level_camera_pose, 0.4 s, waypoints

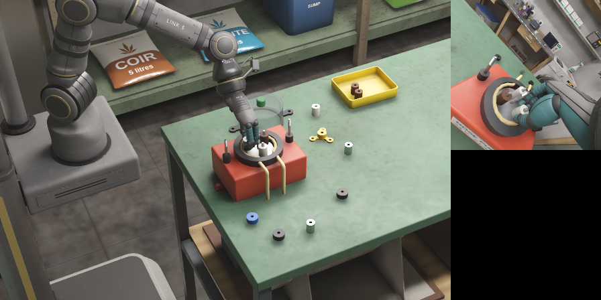R -1 1074 1284, 0 100 0, 38 0 -93, 13, tips 13 25 105, 20 51 105, 5 51 105. Base. Camera 1173, -3 65 76, 100 5 0
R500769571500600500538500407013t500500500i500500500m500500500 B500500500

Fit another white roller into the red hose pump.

R500769571500600500538500407011t501500500i500501500m500499500
